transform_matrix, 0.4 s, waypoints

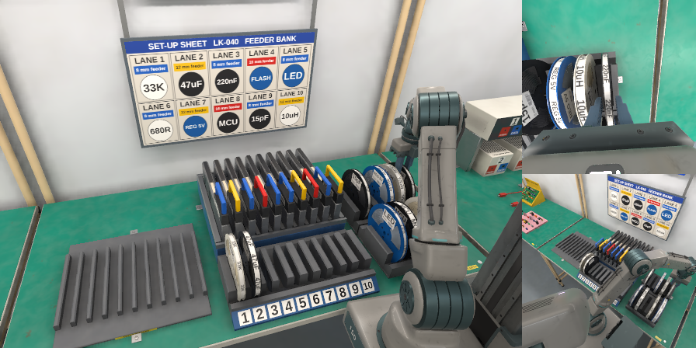R -181 -531 140, -1 0 -100, -99 -11 1, 24. Base. Camera 507 362 827, -17 -80 -58, -98 19 3
matrix: 0.107 -0.994 -0.008 -0.181 -0.994 -0.107 0.000 -0.531 -0.001 0.008 -1.000 0.140; gripper: 0.024
base: 0.000 0.000 0.000

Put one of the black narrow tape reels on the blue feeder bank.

matrix: 0.099 -0.995 0.003 -0.181 -0.995 -0.099 -0.005 -0.530 0.005 -0.002 -1.000 0.136
base: 0.001 0.000 0.001
